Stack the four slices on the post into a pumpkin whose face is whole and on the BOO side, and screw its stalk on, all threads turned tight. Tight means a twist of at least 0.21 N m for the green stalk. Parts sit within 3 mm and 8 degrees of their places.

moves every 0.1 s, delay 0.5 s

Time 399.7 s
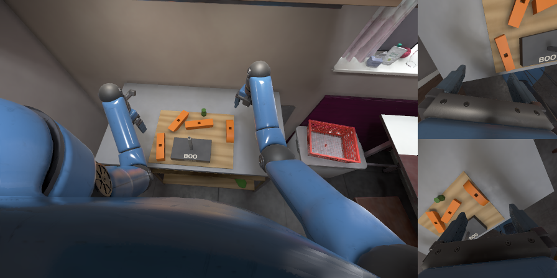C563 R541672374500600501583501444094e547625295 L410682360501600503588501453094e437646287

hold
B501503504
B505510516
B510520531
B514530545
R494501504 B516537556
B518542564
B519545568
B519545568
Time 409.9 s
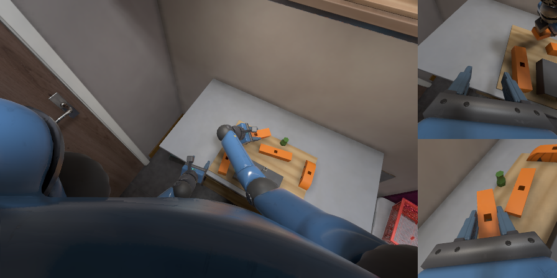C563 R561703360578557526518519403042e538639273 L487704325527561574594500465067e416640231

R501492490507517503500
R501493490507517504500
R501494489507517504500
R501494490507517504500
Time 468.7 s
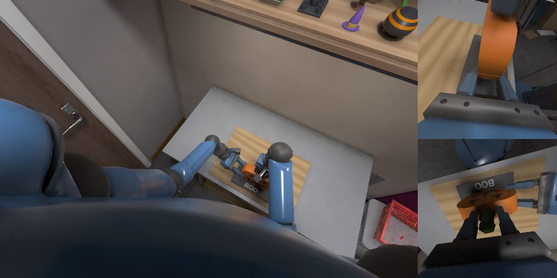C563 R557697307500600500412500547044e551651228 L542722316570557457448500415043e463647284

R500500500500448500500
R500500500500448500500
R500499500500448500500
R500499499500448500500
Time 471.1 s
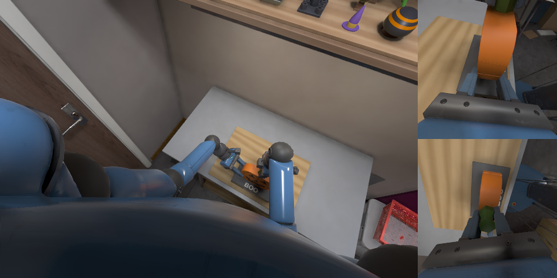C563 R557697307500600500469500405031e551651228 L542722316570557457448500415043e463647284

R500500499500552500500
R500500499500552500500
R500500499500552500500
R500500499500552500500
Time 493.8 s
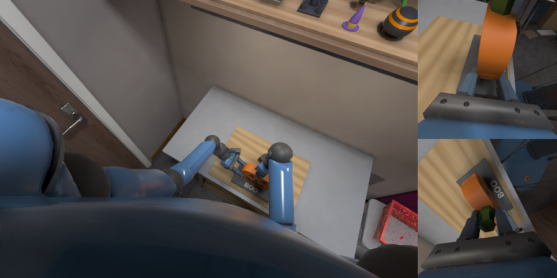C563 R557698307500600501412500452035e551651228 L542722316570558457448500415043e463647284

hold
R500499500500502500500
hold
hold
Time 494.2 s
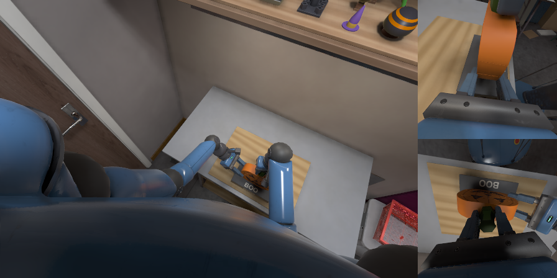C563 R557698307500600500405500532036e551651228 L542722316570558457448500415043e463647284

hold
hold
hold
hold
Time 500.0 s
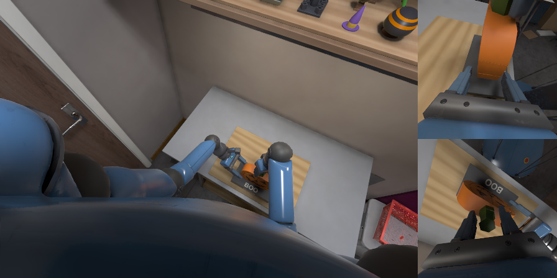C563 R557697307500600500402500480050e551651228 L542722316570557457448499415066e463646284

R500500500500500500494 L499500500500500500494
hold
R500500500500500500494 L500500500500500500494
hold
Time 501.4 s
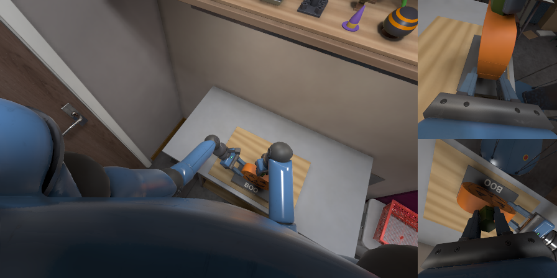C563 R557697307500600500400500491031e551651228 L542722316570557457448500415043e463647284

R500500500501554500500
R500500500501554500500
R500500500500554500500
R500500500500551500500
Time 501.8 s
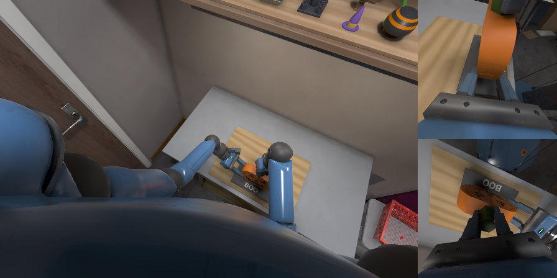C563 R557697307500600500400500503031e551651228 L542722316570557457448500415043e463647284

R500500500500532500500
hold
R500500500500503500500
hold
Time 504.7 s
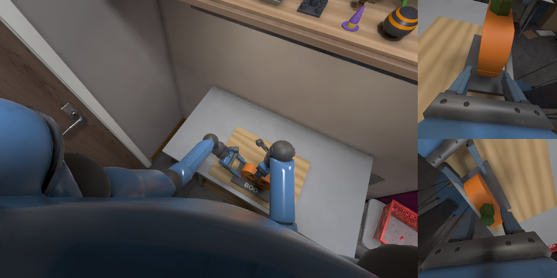C563 R557692307500600502579499561056e551651228 L539720318570557457448500415067e462647283

R500494493514500499500 L491494506
R500497496
R500499500502500500500
hold
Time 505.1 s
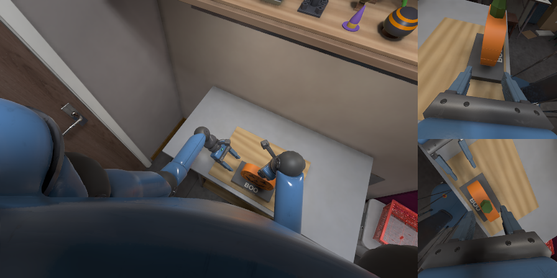C563 R557679305502596527579482559056e551650217 L529714324570557457448500415067e458648282

R500501500
hold
hold
hold
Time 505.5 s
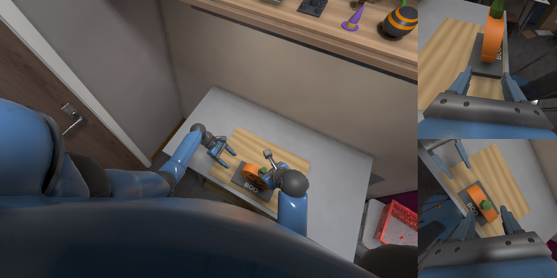C563 R556677303503591542579472555056e549646202 L526712326570557457448500415067e457648283

hold
hold
hold
hold
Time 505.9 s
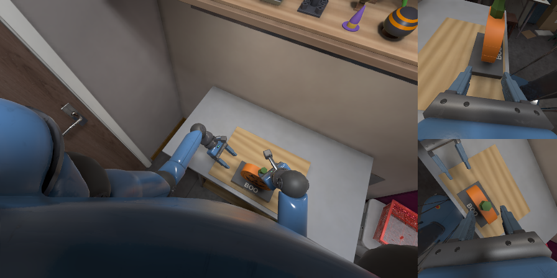C563 R556677303503590543579472555056e549646201 L526712326570557457448500415067e457648282

hold
hold
hold
hold
hold
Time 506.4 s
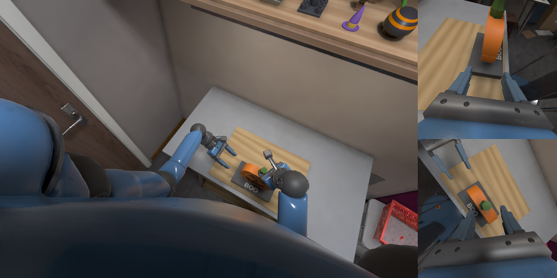C563 R556677302503590543579472555056e549646201 L526712326570557457448500415067e457648282

hold
hold
hold
hold
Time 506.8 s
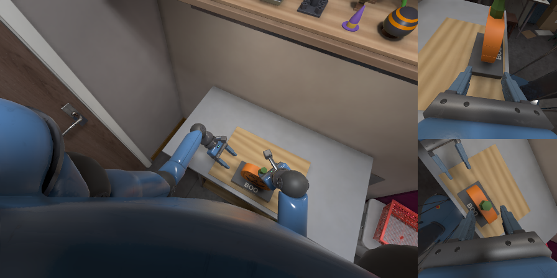C563 R556677303503590543579472555056e549646201 L526712326570557457448500415067e457648282

hold
hold
hold
hold
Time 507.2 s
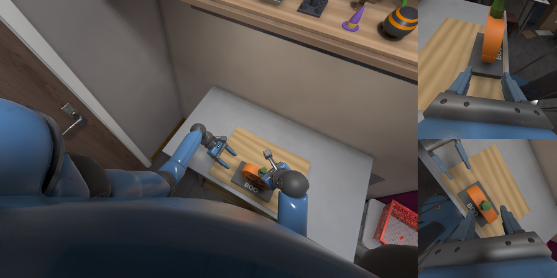C563 R556677303503590543579472555056e549646201 L526712326570557457448500415067e457648282

done
